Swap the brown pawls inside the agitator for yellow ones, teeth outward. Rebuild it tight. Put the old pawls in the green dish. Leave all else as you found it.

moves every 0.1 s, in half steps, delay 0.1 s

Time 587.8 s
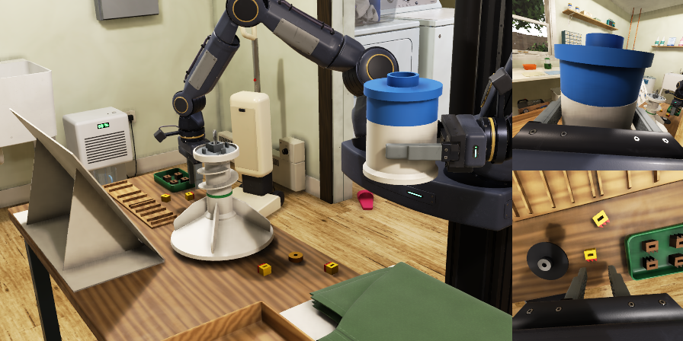C519 R450648633500600500455500590036e493527611 L543566461401500516516500599098e626500484

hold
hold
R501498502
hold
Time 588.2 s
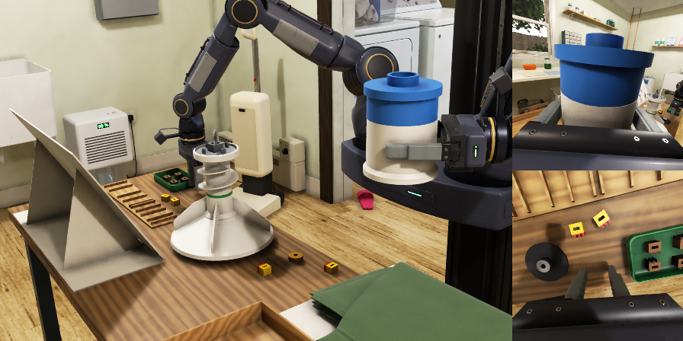C519 R450648633500600500455500590036e493527611 L543567461401500516516500599098e626500484

hold
R479494477500502500500
R459490455500504500500
R450492444500504500500
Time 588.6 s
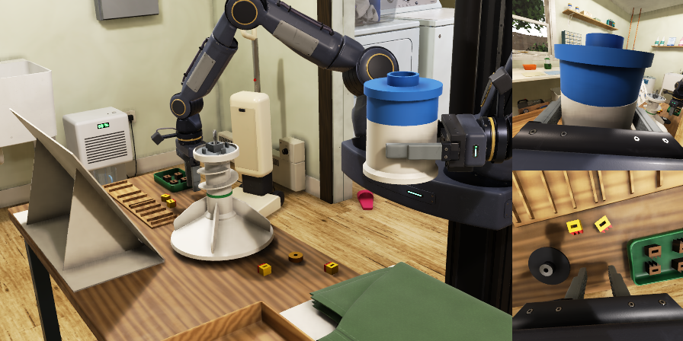C519 R446647628500600500457500590036e492528608 L543567461401500516516500599098e626500484

R453498449500504500500
R454504451500504500500
R459506455500504500500
R473504472
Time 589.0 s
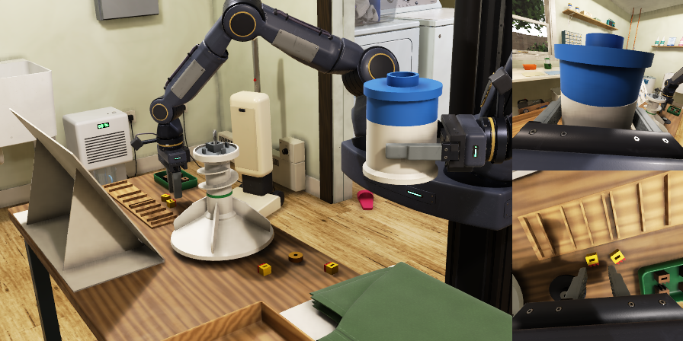C519 R436648617500600500460500591036e489534601 L543567461401500516516500599098e626500484

R489500490498502501500
R501500502
hold
R503500501500498500492
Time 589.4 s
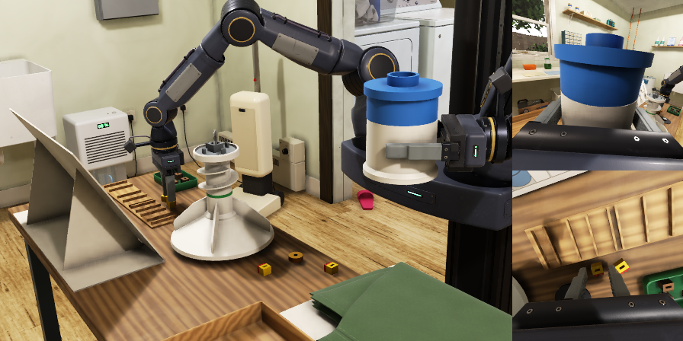C519 R434648616500600500460500592036e489535601 L543567461401500516516500599098e626500484

R503500501500490500500
R503502501500480500500
R503504501500476500500
R503506501500476500500
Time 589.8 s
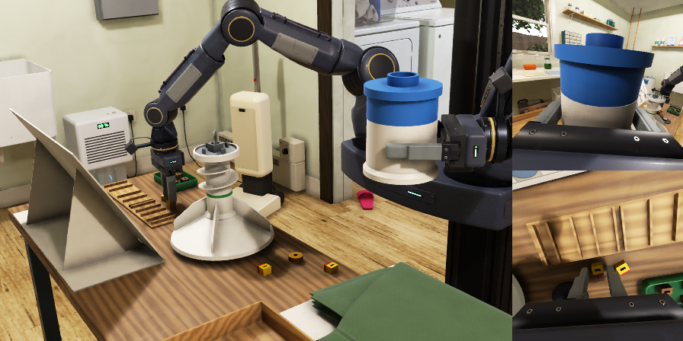C519 R435649616500600500450500586028e489535602 L543567461401500516516500599098e626500484

R503514501500484500500
R501520502
R501516502
hold
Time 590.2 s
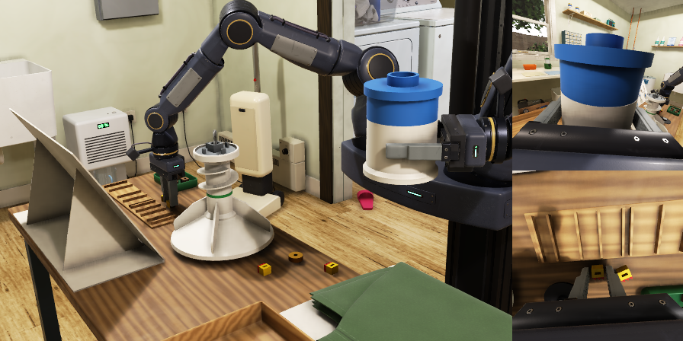C519 R435653616500600500444500583028e488538602 L543567461401500516516500599098e626500484

hold
R503498501500500500472
hold
hold
hold
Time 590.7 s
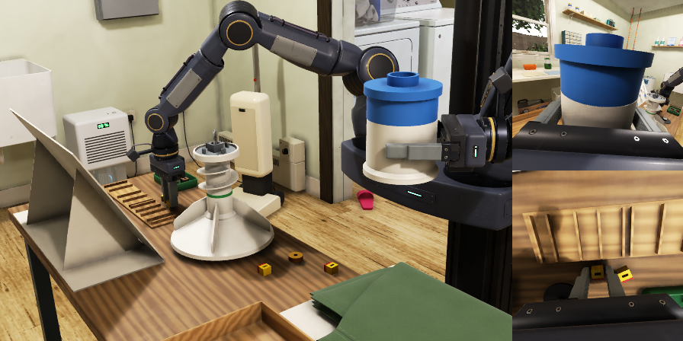C519 R435653616500600500444500583020e488538602 L543567461401500516516500599098e626500484

hold
hold
R502466499e509482492
R502434496498504501500e522458489
R513408483498518501500
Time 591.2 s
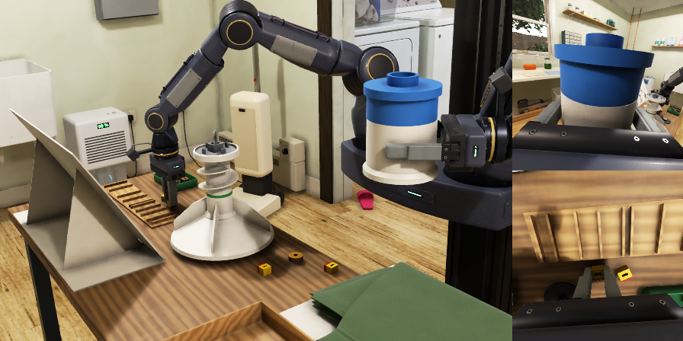C519 R435648616500600500444500583019e490533601 L543567461401500516516500599098e626500484

R525400468500532500500
R531394455502542499500
R535390450502548499500
R538386447500552500500
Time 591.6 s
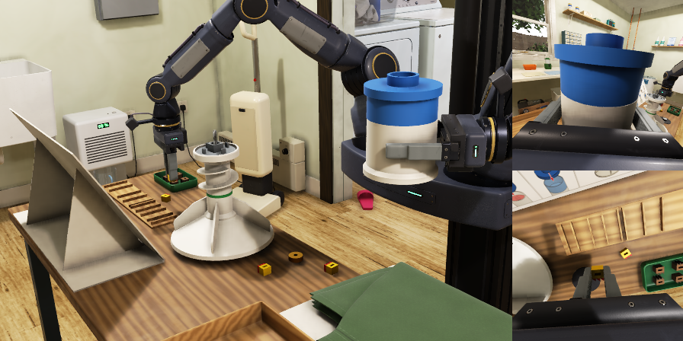C519 R440627608500600500467500594019e502517595 L543567461401500516516500599098e626500484

R538386447499552498500
R538386447499552498500e573450465
R536390448500550500500
R540394443500550500500
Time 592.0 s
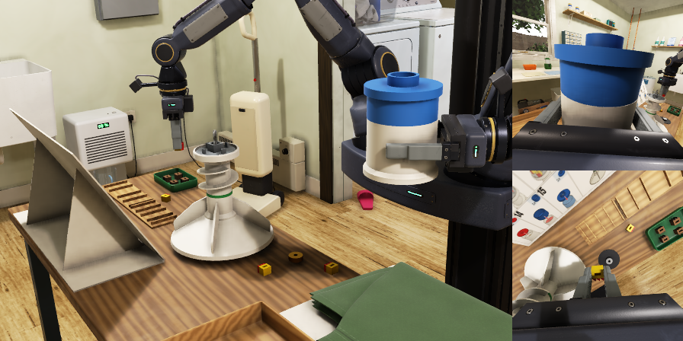C519 R448602597499600500504500600019e519505588 L543567461401500516516500599098e626500484

R544408438501550497500
R551432427501552497500
R560452414500552500500
R568474405500550500500e568496447
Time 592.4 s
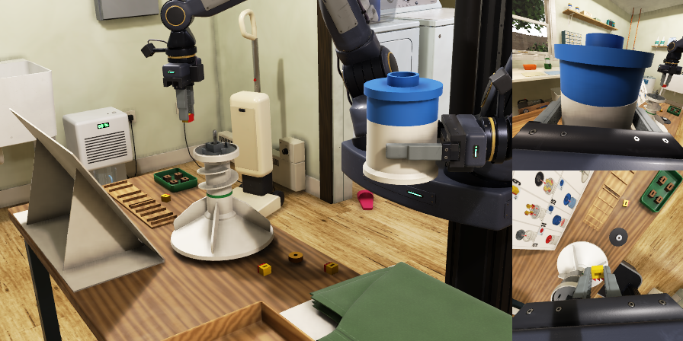C519 R458585582499600500541500591019e534499582 L543567461401500516516500599098e626500484

R571488401499550498500e568504438
R567496403500548500500
R560498417500542500500
R545512440499530498500
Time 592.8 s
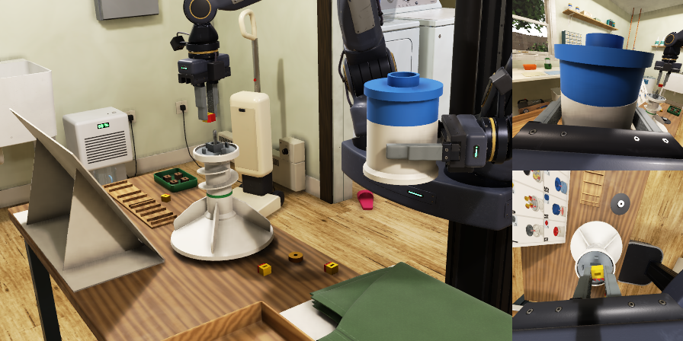C519 R472582560499600501571500571019e548500570 L543567460401500516516500599098e626500484

R525528468499516498500
R509540488
R502542499498502501500
R501526502
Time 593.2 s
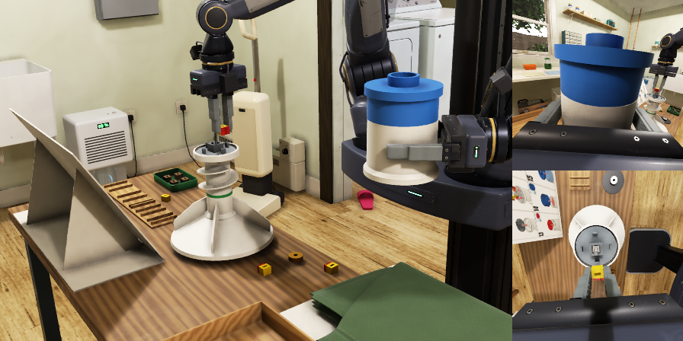C519 R477589554500600500578500562019e549503566 L543567460401500516516500599098e626500484

hold
R502500503500500500500
hold
hold
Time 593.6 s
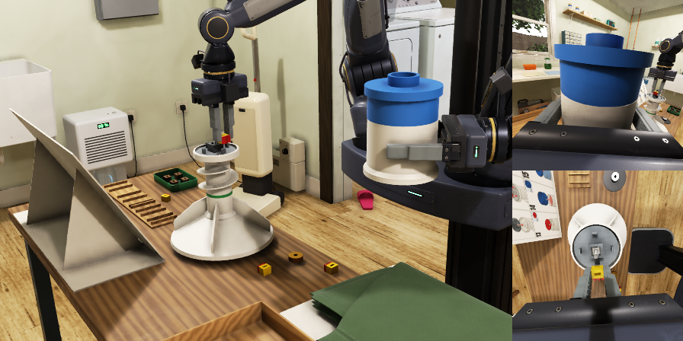C519 R477591554500600500579500562019e549503566 L543567460401500516516500599098e626500484

R499498503
R499500503
R499506503
R500510504
R500510504
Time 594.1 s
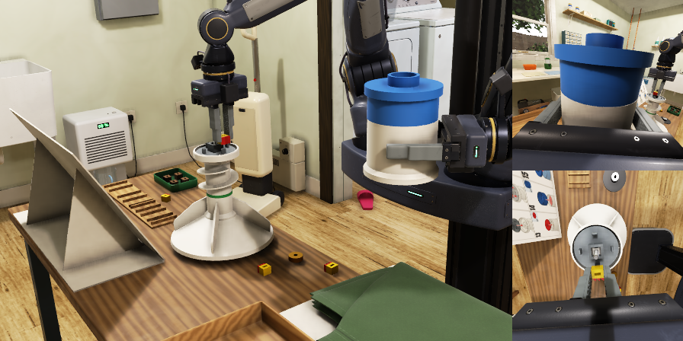C519 R477592554500600500579500562019e548503566 L543567460401500516516500599098e626500484

R499510503
R501510502
R501510502
R501510502
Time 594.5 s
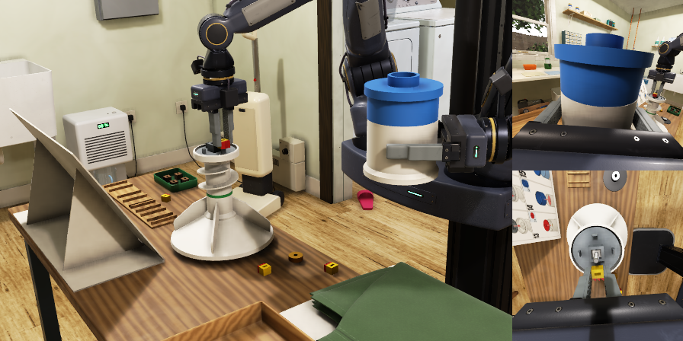C519 R477595554500600500578500562019e547504565 L543567460401500516516500599098e626500484

R500510504
R500510504
R501508502
hold
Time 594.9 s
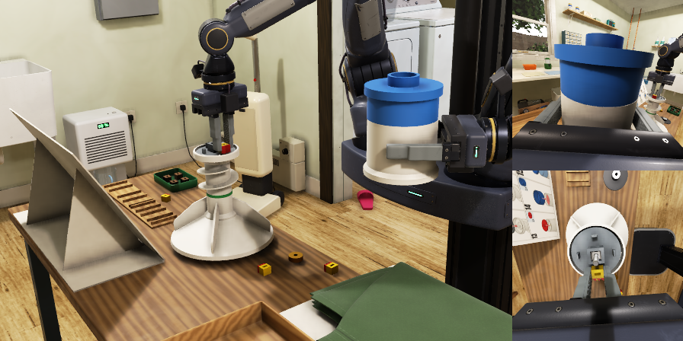C519 R477597554500600500579500562019e547504564 L543567460401500516516500599098e626500484

hold
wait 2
R500498504
R499500505
hold
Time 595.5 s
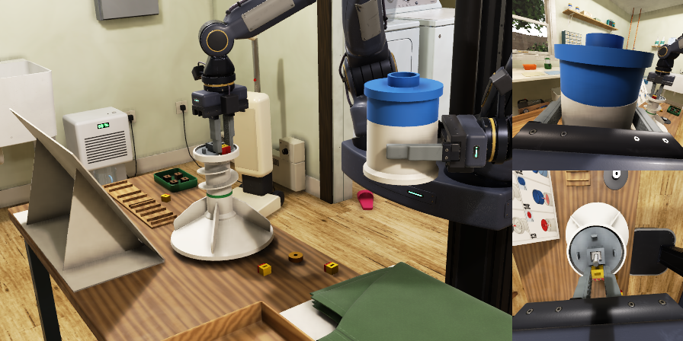C519 R477597554500600500579500562019e547504564 L543567460401500516516500599098e626500484

hold
hold
R502498503500500500511
hold
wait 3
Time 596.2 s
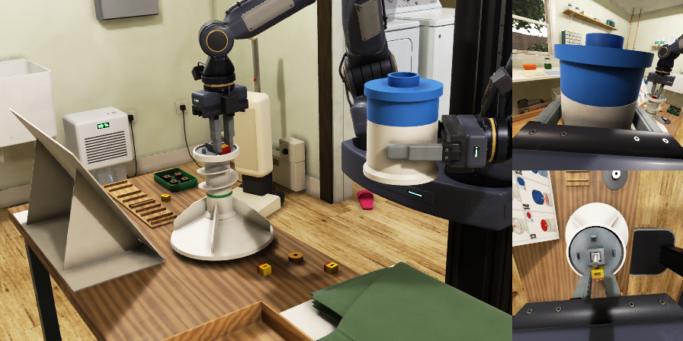C519 R477597554500600500579500562023e547504564 L543567460401500516516500599098e626500484

hold
R499486503
R499464503e510496505
R507454500500500500506
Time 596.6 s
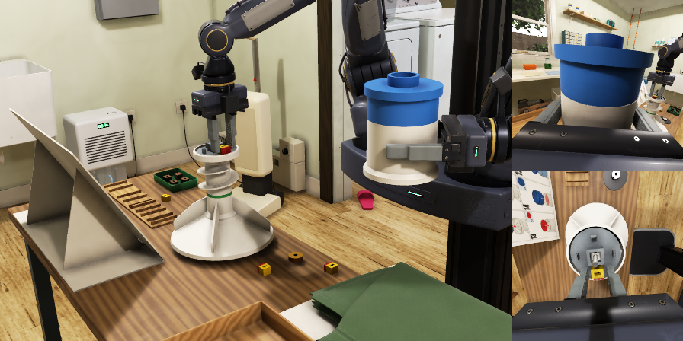C519 R477595554500600500578500562030e548504565 L543567460401500516516500599098e626500484

R517458494
R539474479
R567492464500498500500
R586508452
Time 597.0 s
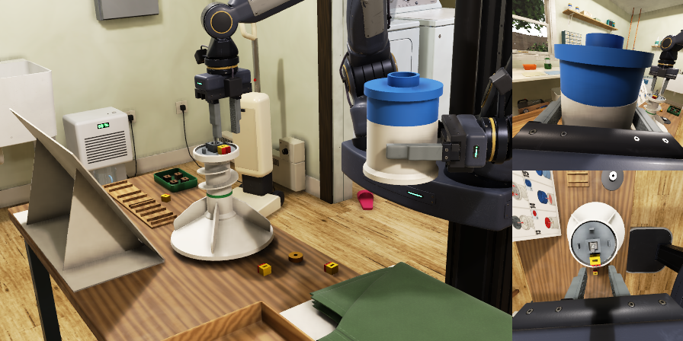C519 R483588551500600500578500562036e556501566 L543567461401500516516500599098e626500485

R591520449500498500500e569504486
R588540451e560512480
R578560455e547520474
R567574459e532526469
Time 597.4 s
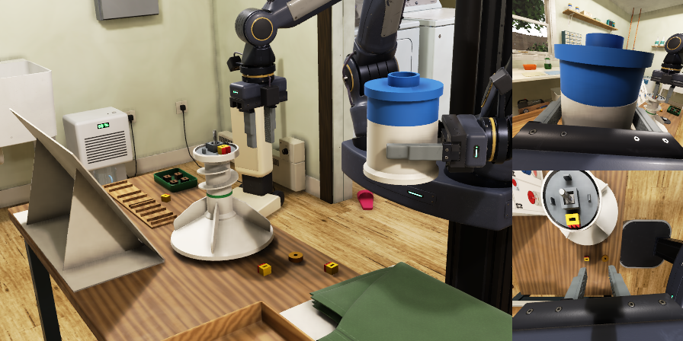C519 R501595540499600500578500563036e569504563 L544567460401500516516500599098e626500484

R562588463499498498500e525532464
R558594465e520538460
R556594466
R559594462498498501500
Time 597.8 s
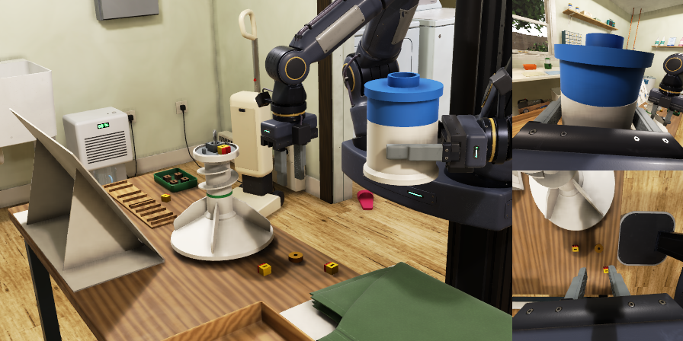C519 R514614531500600501577500564036e574512554 L543567460401500516516500599098e626500484

R557594463
R554592465
R550590467
R538580477e506552464
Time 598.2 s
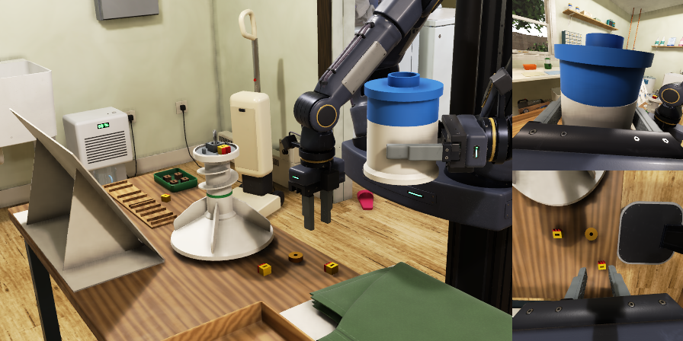C519 R526635523500600501577500564036e577522545 L543567460401500516516500599098e626500484

R522572489499498498500e495548468
R506550499
R501522502
hold
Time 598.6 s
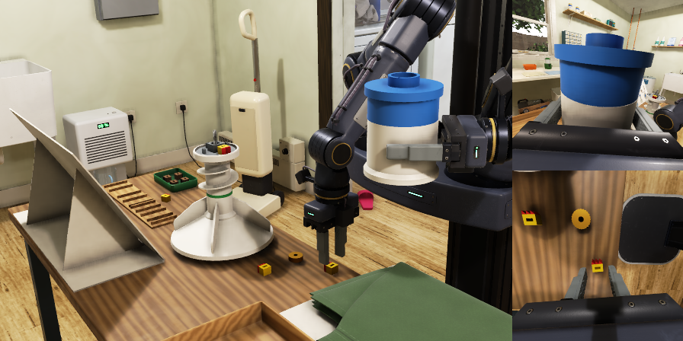C519 R530648520500600501576499565036e576530541 L543567460401500516516500599098e626500485

hold
hold
R501506502
R499514503
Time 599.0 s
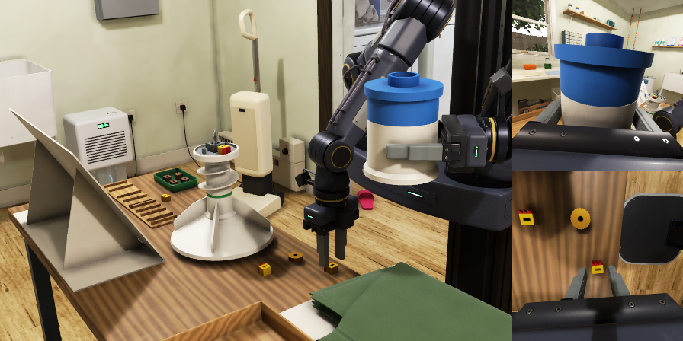C519 R530649520500600500576500565036e576530541 L543567460401500516516500599098e626500484

R500518504
R500516504
R499510503
hold
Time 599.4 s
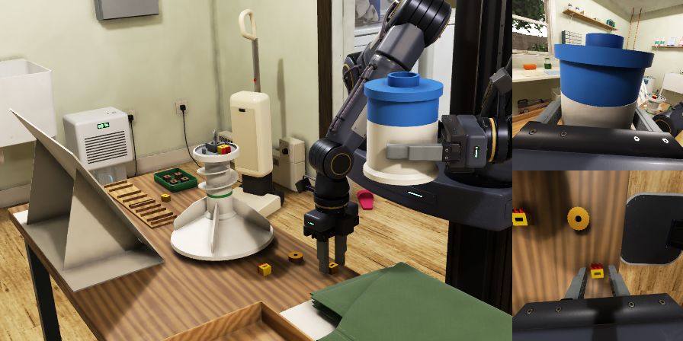C519 R530652520500600500576500565036e574532539 L543567460401500516516500599098e626500484

hold
R502498503498500501464
hold
hold
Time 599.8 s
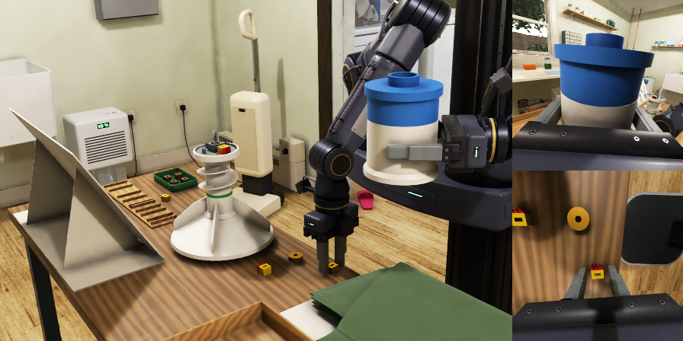C519 R530652520500600500576500565031e574532539 L543567460401500516516500599098e626500484

hold
hold
hold
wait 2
R499468503
